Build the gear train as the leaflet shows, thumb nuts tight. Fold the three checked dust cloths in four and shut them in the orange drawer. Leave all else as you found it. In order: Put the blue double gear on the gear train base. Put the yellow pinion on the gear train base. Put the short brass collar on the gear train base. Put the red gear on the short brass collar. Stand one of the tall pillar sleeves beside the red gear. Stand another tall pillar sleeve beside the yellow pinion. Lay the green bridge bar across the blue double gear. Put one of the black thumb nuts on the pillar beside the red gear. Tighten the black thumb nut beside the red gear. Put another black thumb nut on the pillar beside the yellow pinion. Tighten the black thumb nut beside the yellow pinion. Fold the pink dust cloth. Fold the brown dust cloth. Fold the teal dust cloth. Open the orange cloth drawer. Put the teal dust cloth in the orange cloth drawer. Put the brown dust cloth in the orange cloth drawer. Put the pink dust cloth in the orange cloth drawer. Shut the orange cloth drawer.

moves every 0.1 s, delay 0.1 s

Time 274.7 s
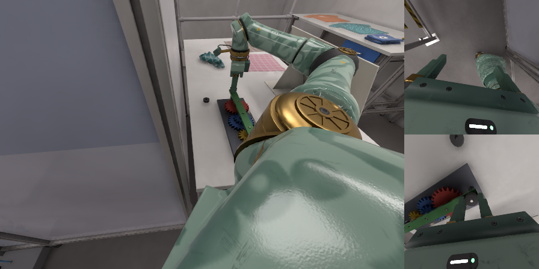C548 R537590392499600500530501595029e585545339 L391577175500600500547500588110e437491128 E438548

R500500500501539500500
R500500500500525500500
R501499499500510500500
hold
hold
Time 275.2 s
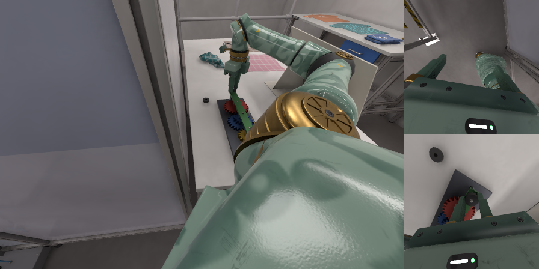C548 R537591392499600500563500578028e585547338 L391577175500600500547500588110e437492128 E438548

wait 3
R500499500500508500500
R500499500500514500500
R500499500500512500500
hold
hold
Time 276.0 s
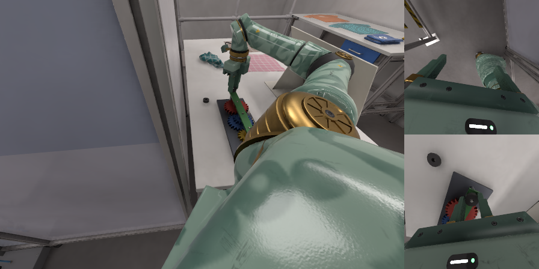C548 R537591392499600500572501570028e585547339 L391577175500600500547500588110e437492128 E438548

R501500499500508500500
R500500499500513500500
R500500499500510500500
hold
R500500499500502500500
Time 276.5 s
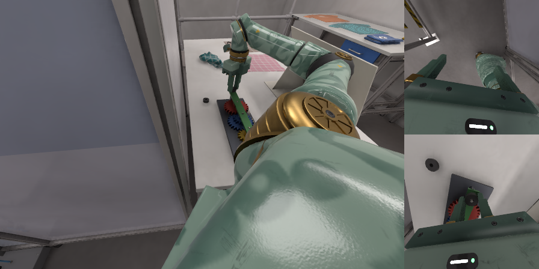C548 R537591392499600500579501562029e585547339 L391577175500600500547500588110e437492128 E438548

hold
hold
R500500499500507500500
R500500499500512500500
R500499499500510500500
hold
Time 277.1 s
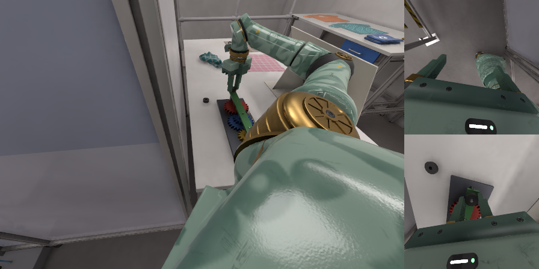C548 R537591392499600500584500554029e585547339 L391577175500600500547500588110e437492128 E438548

hold
R500499500500507500500
R500499500500512500500e499504499
R500500500501509500500
hold
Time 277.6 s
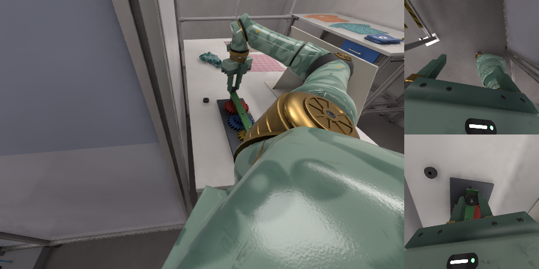C548 R537590392499600500590500544029e585548339 L391577175500600500547500588110e437491128 E438548

R500500499500501500500
hold
hold
R500500499500501500517
hold
hold
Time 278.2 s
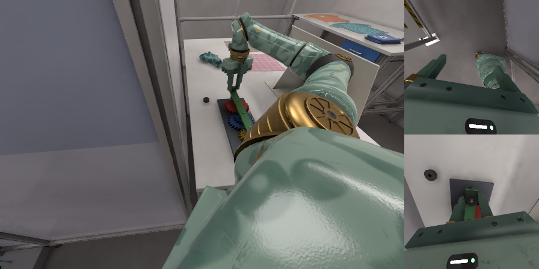C548 R537590392499600500591500543046e585548339 L391577175500600500547500588110e437491128 E438548

hold
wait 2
R500495500
R500488500
R500483500
R500482500
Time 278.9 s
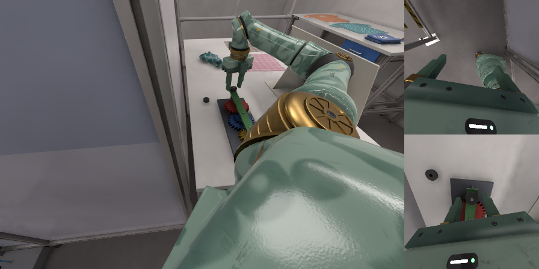C548 R537587392499600500591500542046e585546339 L391577175500600500547500588110e437491128 E438548

R500486500
hold
R501498500
hold
hold
hold
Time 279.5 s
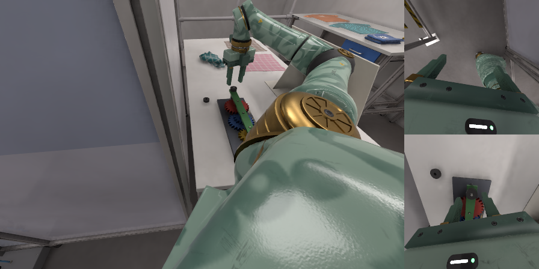C548 R537583392499600500591500542046e584545339 L391577175500600500547500588110e437491128 E438548

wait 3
R494501501500493500500
R488501501500485500500
R484501502500481500500
R484500502499481500500
R484500502500482500500
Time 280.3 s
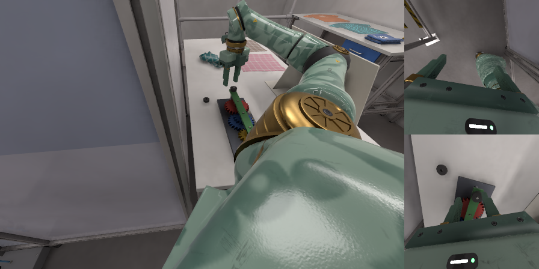C548 R531583393500600500578500563046e581544342 L391577175500600500547500588110e437491128 E438548

R484501502500482500500
R485501502500482500500
R485500503500482500500
R484500502500482500500
R484500502500482500500
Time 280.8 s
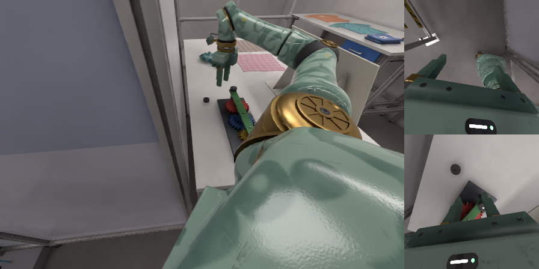C548 R523584394500600500553500585046e576542346 L391577175500600500547500588110e437491128 E438548

R485500502500482500500
R485502502500482500500
R485509502500481500500
R485515502500481500500
R485519502500481500500
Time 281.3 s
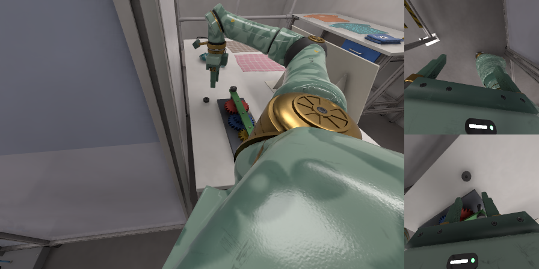C548 R515587395500600500522500598046e570541349 L391577175500600500547500588110e437491128 E438548

R485519502500480500500
R485519502500480500500
R486518501500482500500
R492511500500488500500
hold
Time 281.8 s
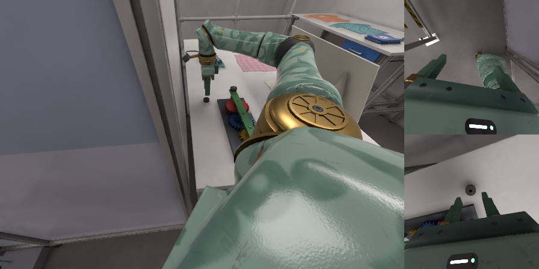C548 R508596396501600500490500599046e564541351 L391577175500600500547500588110e438491128 E438548

hold
R500499500
R500500500
hold
hold
hold
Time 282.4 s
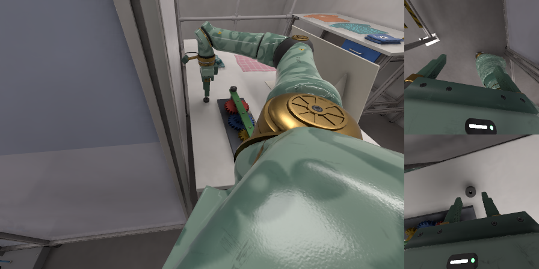C548 R508596396501600500490500599046e564541351 L391577175500600500547500588110e437491128 E438548

R501504499500495501500
R501508499500489501500
R501511499500487500500
R501511499500486500500
R501511498500486500500
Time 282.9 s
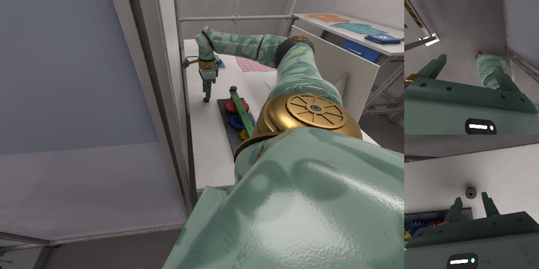C548 R508601396500600500473500596046e565542351 L391577175500600500547500588110e437491128 E438548

R501510498500488500500
R501509499500492500500
R500508500
R500508500
R501508499
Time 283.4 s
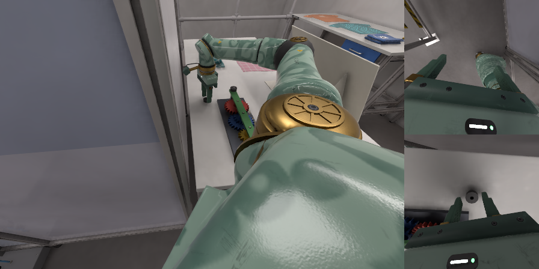C548 R508606395500600500461500592046e565542351 L391577175500600500547500588110e437491128 E438548

hold
R500501500
hold
hold
hold
R501499500500500501469
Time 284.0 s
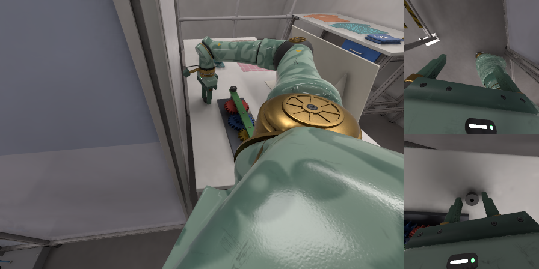C548 R508607395500600500461500592046e565542351 L391577175500600500547500588110e437491128 E438548

hold
R500500500500500500500
hold
hold
hold
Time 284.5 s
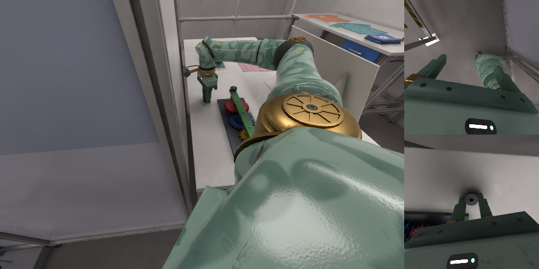C548 R508607396500600500461500592028e565542351 L391577175500600500547500588110e437491128 E438548

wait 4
R501490499
R502481498
R502476498
R503476498500499500500
R506478496500494500500
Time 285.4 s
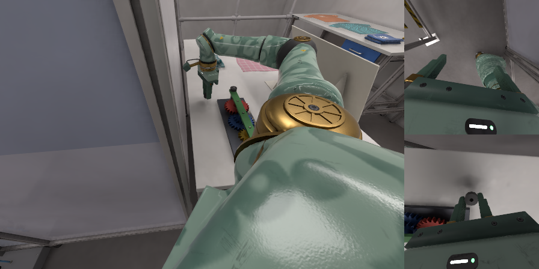C548 R509598395499600500460500592028e567542350 L391577175500600500547500588110e437491128 E438548

R509480493500488500500
R511481492499484499500
R511480491499483499500
R510480491500483500500
R511480492500483500500
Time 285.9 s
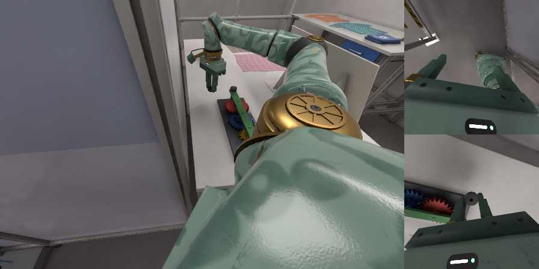C548 R514588391499600501437499578028e573541347 L391577175500600500547500588110e437491128 E438548

R511481492499483499500
R512482491499484499500
R514488488500483500500e513502493
R517494484500483500500
R518498483499482500500
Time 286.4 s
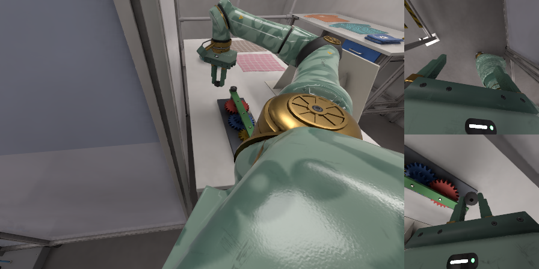C548 R521581385500600501416499555028e579541343 L391577175500600500547500588110e437491128 E438548

R518498483499482500500
R517498483499482500500
R517498482500483500500
R518498482500483500500
R518498482499482500500
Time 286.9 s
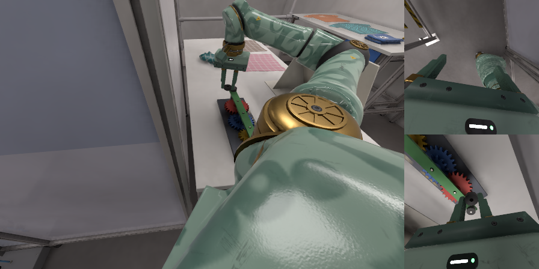C548 R530580376500600501403499525028e589540335 L391577175500600500547500588110e437491128 E438548

R518498483499482500500e515499484
R518498483499482499500e516501483
R518498483499482500500
R517498484500484500500
R511499489500490500500
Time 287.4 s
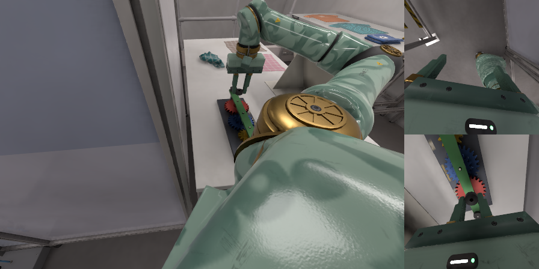C548 R539580367499600500400500493028e597540326 L391577175500600500547500588110e437491128 E438548

hold
hold
hold
R500499500500479500500
R500499500499458500500e500491499
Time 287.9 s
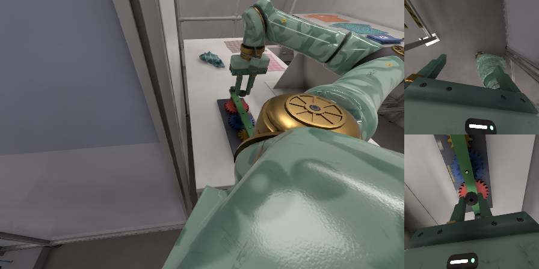C548 R540580366500600500402500479028e598538325 L391577175500600500547500588110e437491128 E438548

R500499500499449500500
R501500500500450500500e500490498
R501500500500449500500
R501499500500449500500e500491498
R500499500499449500500
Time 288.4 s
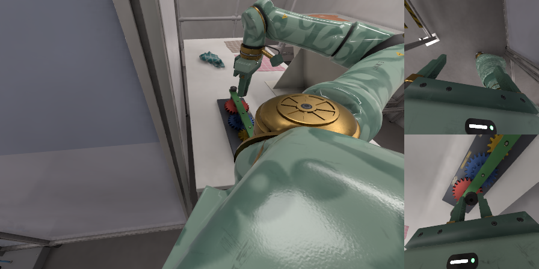C548 R541579366500600500458500409028e599532324 L391577175500600500547500588110e437491128 E438548

R500499500499448500500e499490499
R500499500499449500500
R501500499499449500500e500492498
R500500499500448500500
R500499500500448500500e500492498
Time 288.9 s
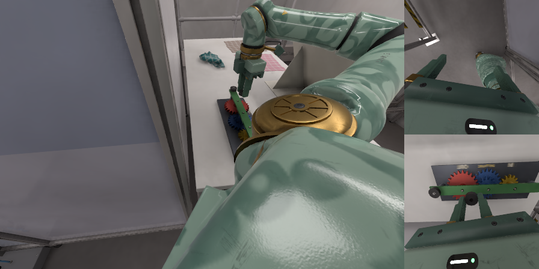C548 R541579366500600500548500412028e598527323 L391576175500600500547500588110e437491128 E438548

R500499500499449500500
R501500500499449500500e499492499
R500500500499448500500
R500499500500452500500e499493498
R501499500500470500500
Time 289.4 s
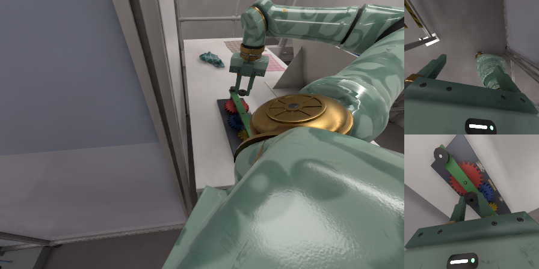C548 R540579366500600500599500485028e598523322 L391577175500600500547500588110e437491128 E438548

R501500500500488500500
hold
hold
hold
R500499499 B497504500
B493511500
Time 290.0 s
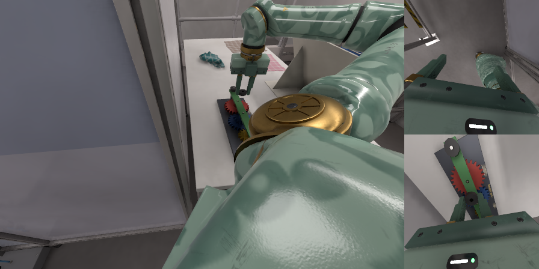C548 R541579366500600500600500496028e598522321 L391577175500600500547500588110e438491127 E438548

B488519500
B483526500
B478533500
B475537500
B473540500
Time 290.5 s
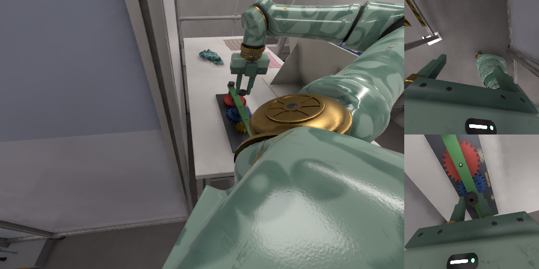C548 R541579366500600500600500496028e598522319 L391577175500600499547501588110e438491125 E438548

B473542500
B473541500
B474539500
B477535500
B481530499
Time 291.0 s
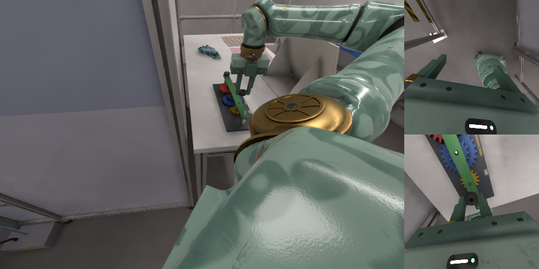C548 R541579366500600500600500496028e598522320 L391577175500600500547500588110e437491126 E438548

B485523500
B490515500
B495507500
hold
hold
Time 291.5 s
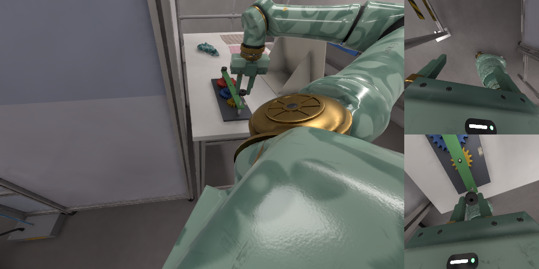C548 R541579366500600500600500496028e598522322 L391577175500600500547500588110e437491128 E438548

hold
hold
hold
hold
hold
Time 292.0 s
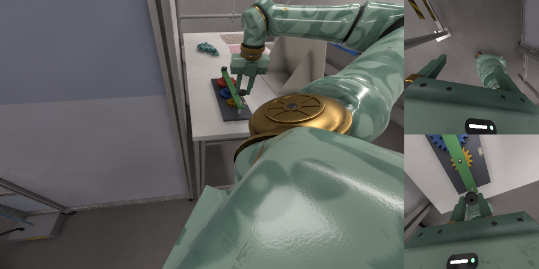C548 R541579366500600500600500496028e598522322 L391577175500600500547500588110e437491128 E438548

hold
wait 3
R501504500
R501508501
R502510501
R502510501
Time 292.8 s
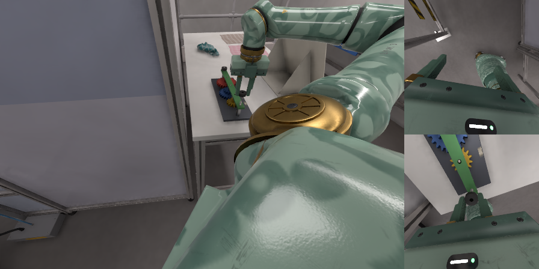C548 R541582367500600500600500496028e598523322 L391577175500600500547500588110e437491128 E438548

R501510501
R500509500
hold
hold
R501500500
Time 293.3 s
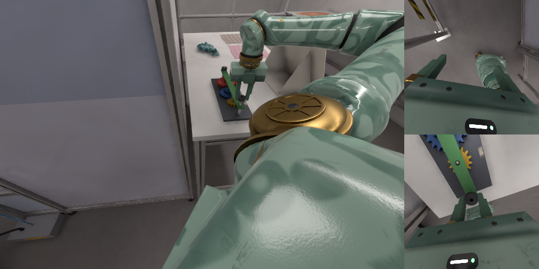C548 R541586367500600500600500496028e598524322 L391577175500600500547500588110e437491128 E438548

hold
hold
R500499500
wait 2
R500501500
R500502499
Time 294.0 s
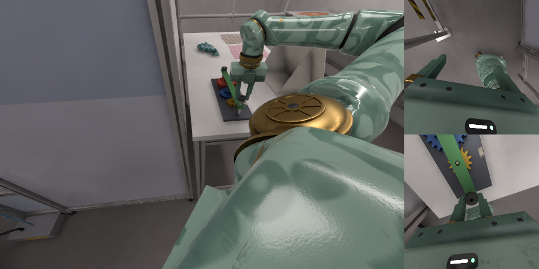C548 R541586367500600500600500496028e598524322 L391577175500600500547500588110e437491128 E438548

R500503499
R501503499
R501505500
R501506500
hold
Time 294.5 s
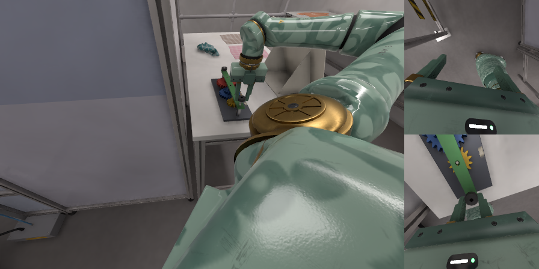C548 R541586367500600501600500496028e598524323 L391577175500600500547500588110e437491128 E438548

hold
R500503500
R500501499
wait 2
R500501498
hold
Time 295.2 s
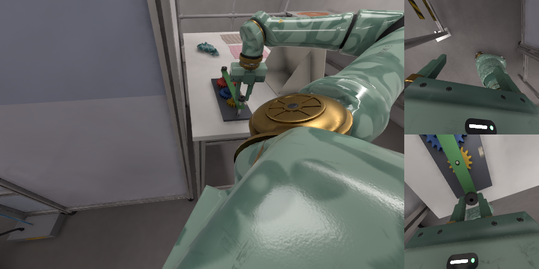C548 R541586367500600500600500496028e598524322 L391577175500600500547500588110e437491128 E438548

hold
R501501500
R501502500
R500502500
R500501500
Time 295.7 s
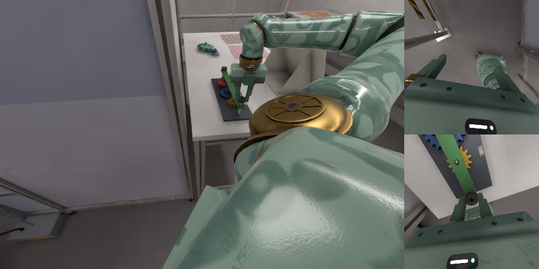C548 R541587367500600500600500496028e598524322 L391577175500600500547500588110e437491128 E438548

hold
hold
R500501500
R500502500
R500503499
R500503499
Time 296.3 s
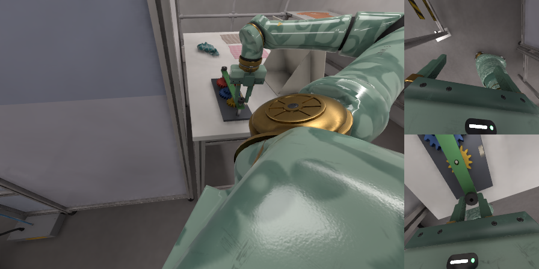C548 R541588367500600500600500496028e598524322 L391577175500600500547500588110e437491128 E438548

R501503500
R501503500
hold
hold
hold
hold
